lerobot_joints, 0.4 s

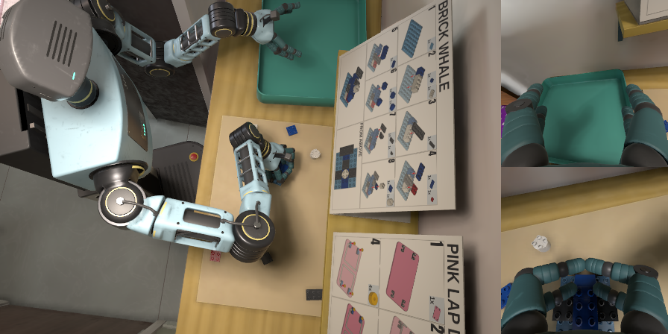R joints 80 34 -115 111 -145 90 39, 483 -188 68, 53 -41 -74, -61 -80 0, 0, tips 19 -6 108, 19 7 109, -19 19 109, -19 -17 109. L joints 17 3 -14 125 -5 -80 82, 576 155 277, 88 -7 -47, -22 -93 -28, 112, tips 19 66 131, 19 -66 131, -19 -66 131, -19 66 131. Torso joints 731. Base. Camera 308 -390 1147, 5 22 -97, 96 -27 -1
{"right_j1.pos": 80.3, "right_j2.pos": 33.6, "right_j3.pos": -114.6, "right_j4.pos": 111.1, "right_j5.pos": -145.0, "right_j6.pos": 90.5, "right_j7.pos": 38.6, "right_grip.pos": 0, "right_thumb_x.pos": 18.6, "right_thumb_y.pos": -5.8, "right_thumb_z.pos": 108.4, "right_index_x.pos": 18.6, "right_index_y.pos": 7.4, "right_index_z.pos": 108.6, "right_middle_x.pos": -18.6, "right_middle_y.pos": 18.6, "right_middle_z.pos": 109.1, "right_ring_x.pos": -18.6, "right_ring_y.pos": -17.5, "right_ring_z.pos": 109.5, "left_j1.pos": 17.1, "left_j2.pos": 2.7, "left_j3.pos": -14.3, "left_j4.pos": 124.8, "left_j5.pos": -4.6, "left_j6.pos": -79.5, "left_j7.pos": 82.2, "left_grip.pos": 100, "left_thumb_x.pos": 18.6, "left_thumb_y.pos": 66.1, "left_thumb_z.pos": 131.0, "left_index_x.pos": 18.6, "left_index_y.pos": -66.1, "left_index_z.pos": 131.0, "left_middle_x.pos": -18.6, "left_middle_y.pos": -66.1, "left_middle_z.pos": 131.0, "left_ring_x.pos": -18.6, "left_ring_y.pos": 66.1, "left_ring_z.pos": 131.0, "t1.pos": 730.8, "forward.pos": 0.0, "left.pos": 0.0, "turn_left.pos": 0.0}

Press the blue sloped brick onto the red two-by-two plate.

{"right_j1.pos": 79.5, "right_j2.pos": 32.5, "right_j3.pos": -116.3, "right_j4.pos": 108.8, "right_j5.pos": -145.8, "right_j6.pos": 88.6, "right_j7.pos": 39.6, "right_grip.pos": 0, "right_thumb_x.pos": 18.6, "right_thumb_y.pos": -4.2, "right_thumb_z.pos": 107.7, "right_index_x.pos": 18.6, "right_index_y.pos": 6.1, "right_index_z.pos": 107.7, "right_middle_x.pos": -18.6, "right_middle_y.pos": 15.0, "right_middle_z.pos": 107.6, "right_ring_x.pos": -18.6, "right_ring_y.pos": -14.0, "right_ring_z.pos": 108.0, "left_j1.pos": 17.2, "left_j2.pos": 2.7, "left_j3.pos": -14.3, "left_j4.pos": 124.2, "left_j5.pos": -4.5, "left_j6.pos": -79.3, "left_j7.pos": 82.2, "left_grip.pos": 100, "left_thumb_x.pos": 18.6, "left_thumb_y.pos": 66.1, "left_thumb_z.pos": 131.0, "left_index_x.pos": 18.6, "left_index_y.pos": -66.2, "left_index_z.pos": 131.0, "left_middle_x.pos": -18.6, "left_middle_y.pos": -66.2, "left_middle_z.pos": 131.0, "left_ring_x.pos": -18.6, "left_ring_y.pos": 66.2, "left_ring_z.pos": 131.0, "t1.pos": 731.2, "forward.pos": 0.0, "left.pos": -0.1, "turn_left.pos": 0.0}
